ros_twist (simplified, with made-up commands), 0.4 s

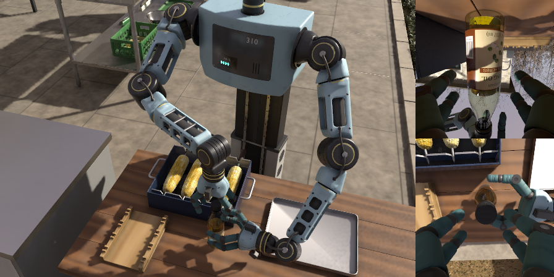R 434 78 192, -1 0 -100, -16 99 0, 56, tips 18 -37 132, 19 35 132, -19 36 131, -19 -36 131. L 416 88 96, 1 -99 -12, 100 1 0, 82, tips 19 50 131, 19 -49 131, -19 -49 131, -19 49 131. Base. Camera 1092 431 1068, -67 -38 -64, -48 87 -1

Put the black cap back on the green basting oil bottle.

right_twist: {linear: {x: -0.001, y: 0.000, z: 0.107}, angular: {x: 0.00, y: 0.00, z: 0.00}}
right_gripper: {position: 0.060}
right_thumb: {thumb_x: 0.000, thumb_y: 0.000, thumb_z: 0.000}
right_index: {index_x: 0.000, index_y: 0.000, index_z: 0.000}
right_middle: {middle_x: 0.000, middle_y: 0.000, middle_z: 0.000}
right_ring: {ring_x: 0.000, ring_y: 0.000, ring_z: 0.000}
left_twist: {linear: {x: -0.003, y: 0.132, z: 0.054}, angular: {x: 0.00, y: 0.00, z: 0.00}}
left_gripper: {position: 0.090}
left_thumb: {thumb_x: 0.000, thumb_y: 0.000, thumb_z: 0.000}
left_index: {index_x: 0.000, index_y: 0.000, index_z: 0.000}
left_middle: {middle_x: 0.000, middle_y: 0.000, middle_z: 0.000}
left_ring: {ring_x: 0.000, ring_y: 0.000, ring_z: 0.000}
cmd_vel: {linear: {x: 0.000, y: 0.000}, angular: {z: 0.000}}
